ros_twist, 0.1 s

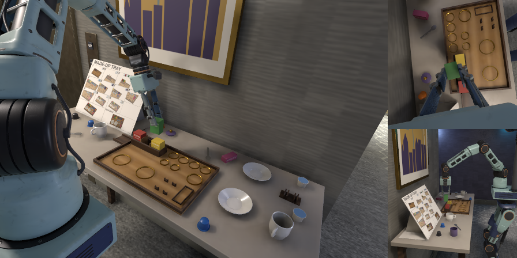R 532 178 143, 5 -34 -94, -99 -14 0, 33. Base. Camera -70 -339 521, 77 43 -46, 53 -84 10

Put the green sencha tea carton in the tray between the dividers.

twist: {linear: {x: -0.072, y: 0.054, z: -0.024}, angular: {x: 0.01, y: -0.03, z: -0.38}}
gripper: {position: 0.029}
cmd_vel: {linear: {x: 0.000, y: 0.000}, angular: {z: 0.00}}
